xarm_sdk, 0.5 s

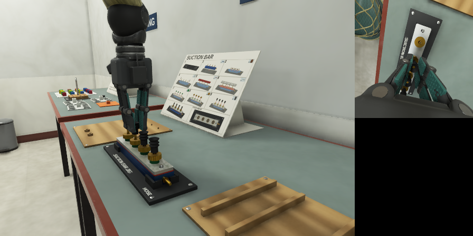R 655 -182 880, -1 0 -100, 100 -9 -1, 16. Camera 422 -679 1019, 57 79 -24, 81 -59 -2
arm.set_servo_cartesian([654.6, -181.7, 879.7, -179.7, 0.1, 84.9])
arm.set_gripper_position(120)

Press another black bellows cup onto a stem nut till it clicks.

arm.set_servo_cartesian([653.9, -182.3, 875.9, -179.8, 0.1, 84.9])
arm.set_gripper_position(0)
